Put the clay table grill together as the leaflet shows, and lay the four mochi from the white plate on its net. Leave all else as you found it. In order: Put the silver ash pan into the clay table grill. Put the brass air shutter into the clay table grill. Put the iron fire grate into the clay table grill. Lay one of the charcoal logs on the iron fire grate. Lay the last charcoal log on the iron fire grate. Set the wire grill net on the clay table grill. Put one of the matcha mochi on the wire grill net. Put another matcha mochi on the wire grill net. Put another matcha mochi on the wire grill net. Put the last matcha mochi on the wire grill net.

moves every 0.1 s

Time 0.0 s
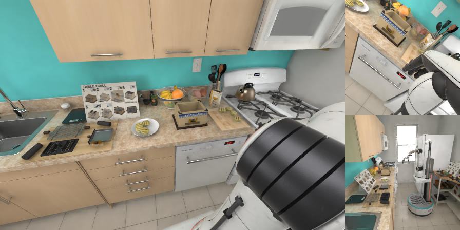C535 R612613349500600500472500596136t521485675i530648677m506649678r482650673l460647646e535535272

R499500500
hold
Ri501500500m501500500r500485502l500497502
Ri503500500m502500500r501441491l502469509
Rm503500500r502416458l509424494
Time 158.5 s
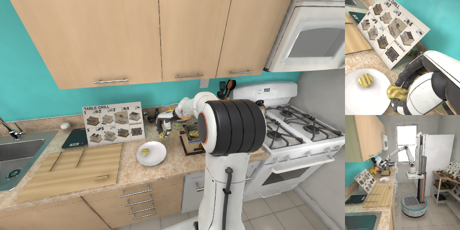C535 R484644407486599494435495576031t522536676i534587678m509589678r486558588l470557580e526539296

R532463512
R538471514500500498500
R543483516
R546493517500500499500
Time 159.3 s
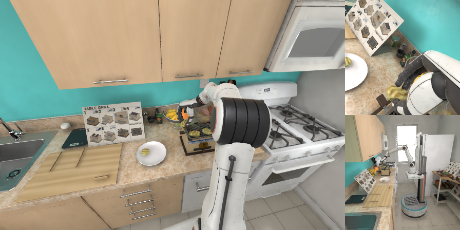C535 R521633422489599496435496576030t522536676i534587678m509589678r486558588l470557580e535543305

R541511515
R536515513
R522520507
R507523501501501499500
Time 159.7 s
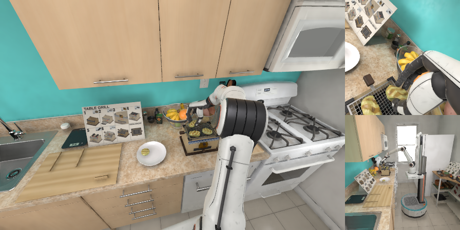C535 R535640427490599496435497576030t521536676i534587678m509589678r486558588l470557580e540549313

R500520498
R499514498501500499500
R499507499
hold
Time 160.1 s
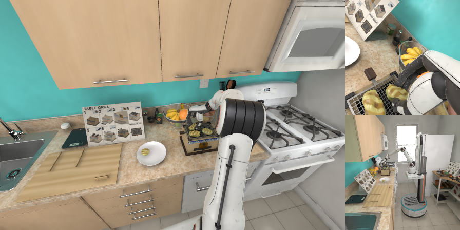C535 R536647427491600496435497576030t521536676i534586678m509589678r486558588l470557580e541549315

hold
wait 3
R499498499
hold
hold
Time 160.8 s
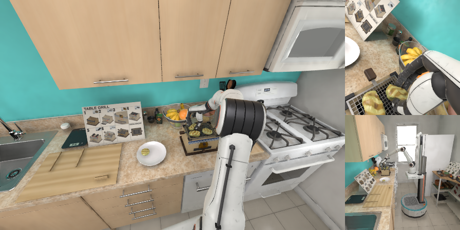C535 R535647428491600496435497576030t521536676i534586678m509589678r486558588l470557580e541549315

hold
Rt500502500i500501500m500500499
Rt500498500i500507500m500506500r500500502l500499502
Rt500495500i500514500m500512500r500500503l500499504
Rt500493500i500515500m500513500r500499504l500498504
Rr500500503l500500502
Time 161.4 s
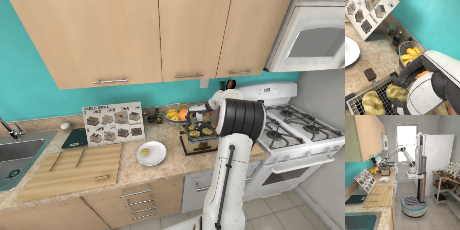C535 R535647428491600497435497576042t521534676i534596678m509597678r486558591l469556583e541549315

Rr500500502l501500501
hold
hold
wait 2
R499487498
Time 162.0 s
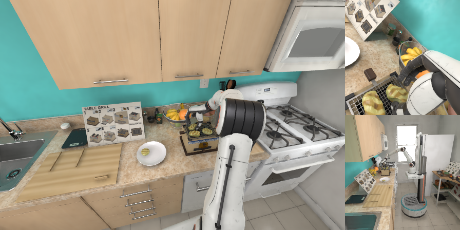C535 R535646427491600496435497576052t521530676i534603678m509603678r486557593l470555584e541549315

R497476497500501500500t500497500i500503500m500503500
R487473493500504499500t500492500i500508500m500509500
R475480488500507499500i500508500
R463488484500511499500
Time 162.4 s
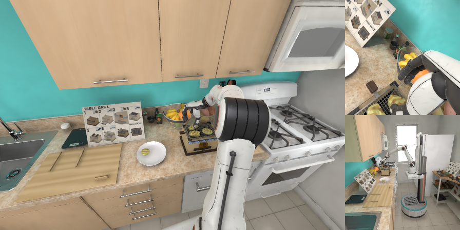C535 R528637424492600497441497581067t521523676i534611678m509611678r486557593l470555584e537545308

R455495480500513498500
R452498478501514498500
R453498478501514498500
R455498479501513498500
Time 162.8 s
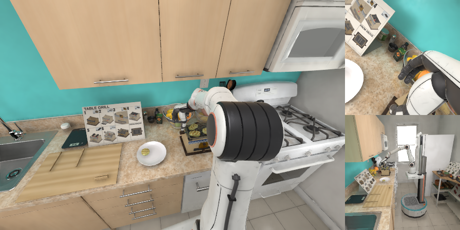C535 R508636416494600499460498592069t521522676i534612678m509612678r486557593l470555584e529538293

R457499481500512499500
R461500483500511499500
R466503485500511499500
R467504485500511499500
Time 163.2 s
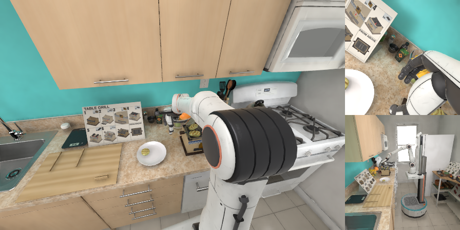C535 R491637409496600500477499597069t521522676i534612678m509612678r486557593l470555584e525536284

R468508486500510499500
R470512487500510499500
R472515487499510499500
R473518488500510499500
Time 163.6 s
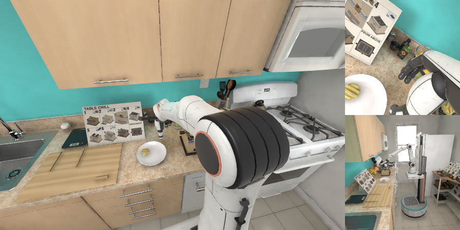C535 R478643403498600500492499600069t521522676i534612678m509612678r486557593l470555584e523536283

R473522488500511499500
R472526487500511499500
R470528487500512499500
R471528487500512499500
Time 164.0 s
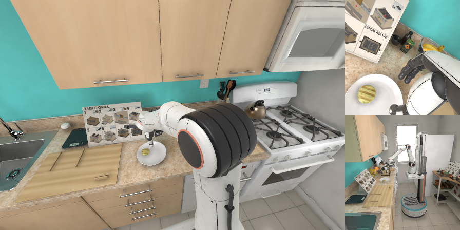C535 R467653399499600501508499600069t521522676i534612678m509612678r486557593l470555584e516538288

R477522490500510500500
R485514493500506500500
R494506496
hold
